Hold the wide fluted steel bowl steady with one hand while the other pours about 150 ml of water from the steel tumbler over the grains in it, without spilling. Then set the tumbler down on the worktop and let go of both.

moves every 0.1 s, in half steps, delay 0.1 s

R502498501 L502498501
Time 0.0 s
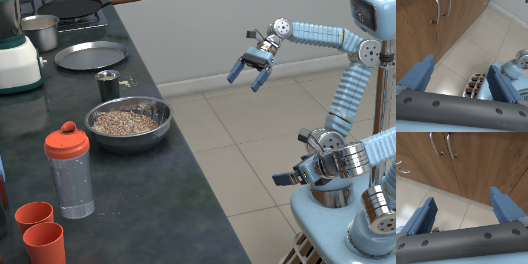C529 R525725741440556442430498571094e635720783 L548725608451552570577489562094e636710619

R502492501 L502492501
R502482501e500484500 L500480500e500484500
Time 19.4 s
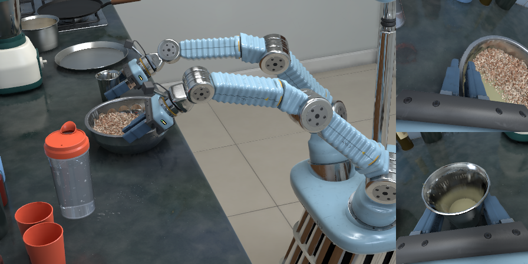C529 R420710710413543478475500597065e551693726 L445701621417556500489484598015e566699640

hold
hold
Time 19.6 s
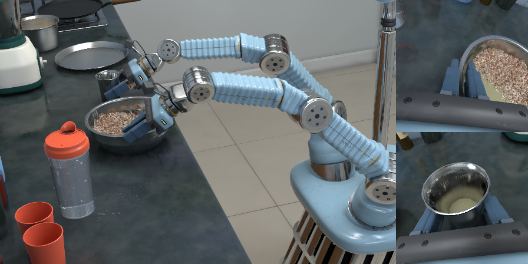C529 R420710710413543478475500597065e551693726 L445701621417556500489484598015e566699640

hold
hold
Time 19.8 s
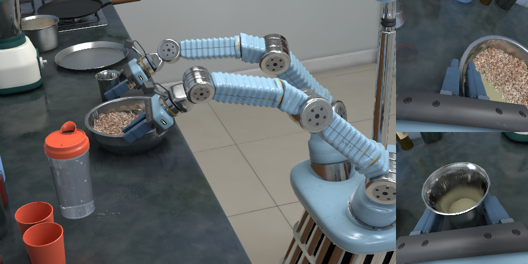C529 R420710710413543478475500597065e551693726 L445701621417556500489484598015e566699640

R503496499500500500529 L502498501500498500529
hold
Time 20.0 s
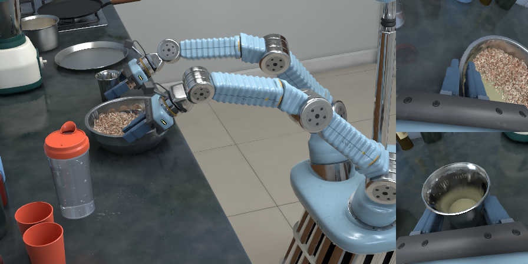C529 R420710710413543478475500597065e551693726 L445701621417556500489484598015e566699640

hold
hold
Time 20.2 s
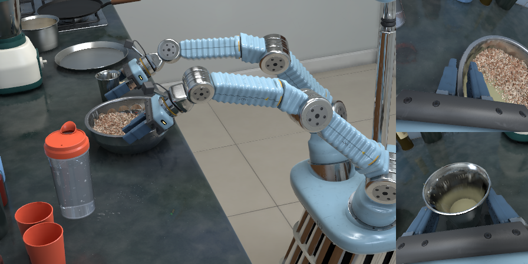C529 R420710710413543478475500597088e551693726 L445701621417556499488484598029e566699640

hold
hold
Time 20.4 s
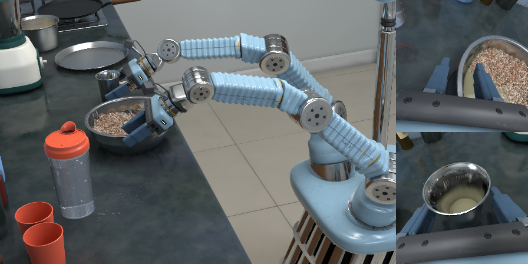C529 R420710710413543478475500597094e551693726 L445701621417556499488484598044e566699640

L504496500
R508496502 L512492500
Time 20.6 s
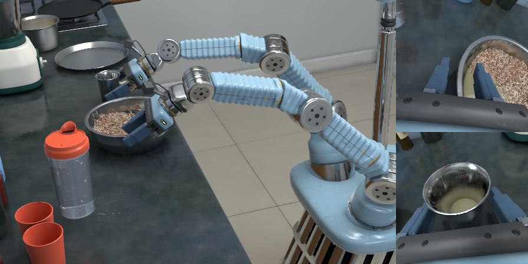C529 R420710710413543478475500597094e551693726 L445701621417556499488484598044e566699640

R518492506 L519486499
R534482508 L533476503
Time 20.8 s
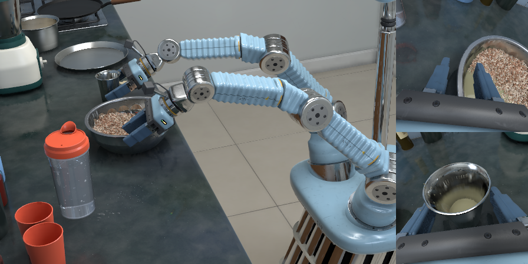C529 R420710710413543478475500597094e553692726 L446701621417556499488484598044e567697641

R550472513 L547466502
R566464517 L563454502
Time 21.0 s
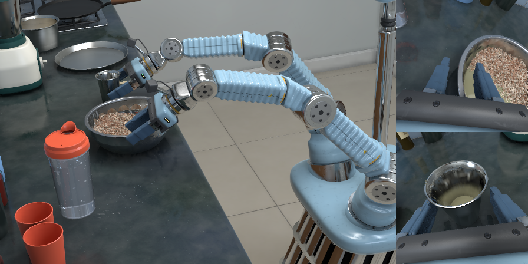C529 R424709711413543478475500597094e557689727 L449699621417556499488484598044e572694641

R579458520 L575448502
R583458520 L580444502
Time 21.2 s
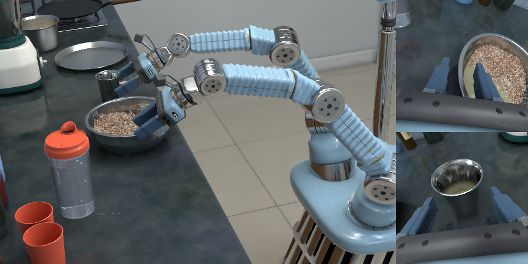C529 R429706712412543478475500597094e561687729 L454695621417556499488484598044e575691641

R580458521 L578446501e563466507
R571464518 L567454500e551474508
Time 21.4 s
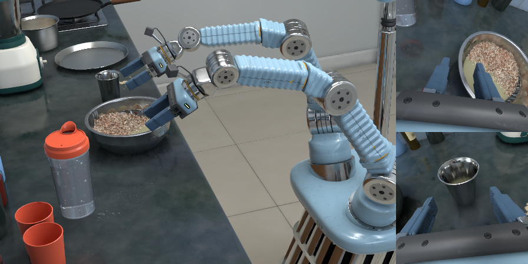C529 R439701715412543478475500597094e573681732 L464688621417556499488484598044e586685642

R556470514 L553464500e538484506
R536480509 L534476501e524492502
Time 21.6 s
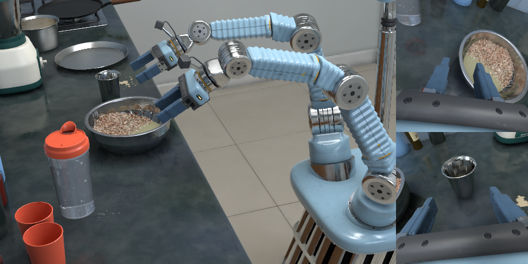C529 R445698716412543477475500597094e576680733 L469685621417556499488484598044e589683642

R524486507 L522484501e514494504
L511492502e505498503
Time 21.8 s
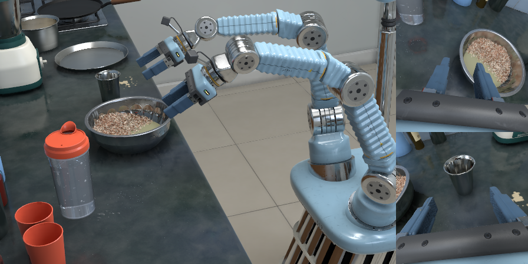C529 R449696717412543477475500597094e581679735 L474682621417556499488484598044e593682642

hold
L502496501
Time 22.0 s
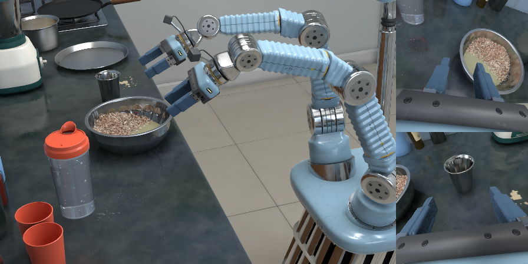C529 R450696718413543478475500597094e581679735 L474682621417556499488484598044e593682642

hold
hold
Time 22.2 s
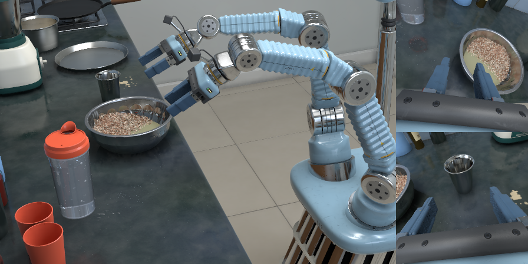C529 R450696718413543478475500597094e581679735 L474682621417556499488484598044e593682642

hold
hold
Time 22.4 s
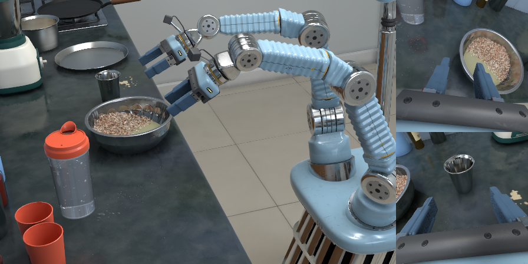C529 R450696718413543478475500597094e581679735 L474682621417556499488484598044e593682642

hold
hold
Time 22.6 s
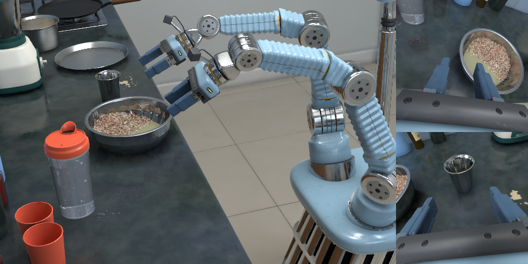C529 R450696718413543478475500597094e581679734 L474682621417556499488484598044e593682642

hold
hold
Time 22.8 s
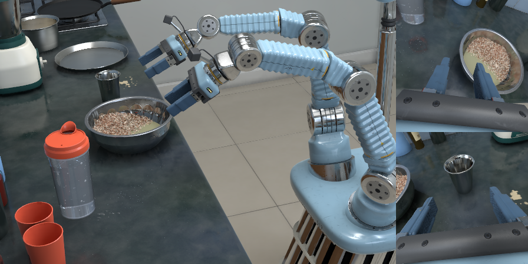C529 R450696718413543478475500597094e581679734 L474682621417556499488484598044e593682642

hold
hold
